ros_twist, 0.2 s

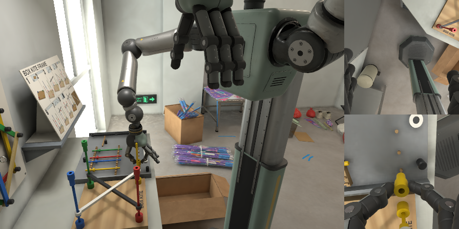R 375 -264 80, -4 1 -100, -93 36 4, 17, tips 0 -18 145, 23 89 140, 0 16 146, -23 88 140. L 441 259 603, 0 0 -100, 0 -100 0, 126, tips 0 76 145, 23 -74 147, 0 -74 147, -23 -74 147. Base. Camera 657 570 670, -44 -81 -38, -88 47 2

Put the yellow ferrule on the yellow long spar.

right_twist: {linear: {x: 0.029, y: 0.034, z: 0.214}, angular: {x: 0.01, y: 0.00, z: -0.59}}
right_gripper: {position: 0.002}
right_thumb: {thumb_x: 0.000, thumb_y: 0.000, thumb_z: 0.000}
right_index: {index_x: 0.000, index_y: 0.000, index_z: 0.000}
right_middle: {middle_x: 0.000, middle_y: -0.005, middle_z: -0.004}
right_ring: {ring_x: 0.000, ring_y: 0.000, ring_z: 0.000}
left_twist: {linear: {x: 0.000, y: 0.000, z: 0.000}, angular: {x: 0.00, y: 0.00, z: 0.00}}
left_gripper: {position: 0.126}
left_thumb: {thumb_x: 0.000, thumb_y: 0.000, thumb_z: 0.000}
left_index: {index_x: 0.000, index_y: 0.000, index_z: 0.000}
left_middle: {middle_x: 0.000, middle_y: 0.000, middle_z: 0.000}
left_ring: {ring_x: 0.000, ring_y: 0.000, ring_z: 0.000}
cmd_vel: {linear: {x: 0.000, y: 0.000}, angular: {z: 0.00}}
